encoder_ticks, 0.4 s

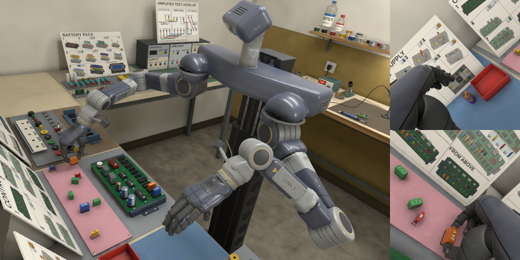R joints 75 74 -93 99 59 -56 26, 515 -331 57, 0 0 -100, 100 5 0, 13, tips 15 27 124, 15 66 125, 6 44 73, -10 41 65, -21 39 59. L joints 73 62 -64 128 56 -84 27, 441 234 191, 19 -4 -98, -96 20 -20, 96, tips 15 12 123, 21 -106 124, 4 -106 125, -13 -107 122, -28 -104 102. Torso joints 560. Base. Camera 832 599 741, -62 -62 -48, -75 64 14
2900,2894,992,3176,2714,1414,2348,13,15,27,124,15,66,125,6,44,73,-10,41,65,-21,39,59,2883,2758,1316,3507,2687,1097,2355,96,15,12,123,21,-106,124,4,-106,125,-13,-107,122,-28,-104,102,560,0,0,2048

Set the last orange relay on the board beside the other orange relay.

2883,2914,1007,3389,2633,1277,2566,0,15,38,122,16,55,123,6,44,69,-10,40,61,-20,39,55,2881,2759,1317,3506,2688,1096,2356,96,15,12,123,21,-106,124,4,-106,125,-13,-107,122,-28,-104,102,560,0,0,2048
